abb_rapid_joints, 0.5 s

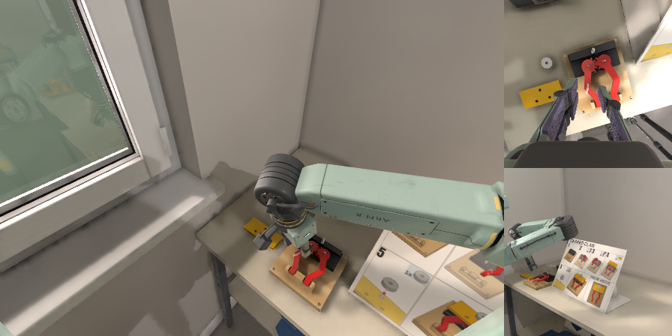R joints 50 108 -80 143 -86 92 -56, 552 84 91, 27 -16 -95, -50 -87 0, 34. Torso joints 611. Base. Camera 232 40 571, 68 36 -64, 47 -89 0
MoveAbsJ [49.5,108.3,-80.2,142.7,-86.3,91.5,-55.7], vmax, fine, tool0;
g_MoveTo 34.4;
Set_torso [610.8];
Set_base [0.0,0.0,0.0];

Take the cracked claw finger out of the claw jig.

MoveAbsJ [49.1,106.0,-87.9,142.7,-93.8,88.8,-55.5], vmax, fine, tool0;
Set_base [-0.2,0.0,0.0];
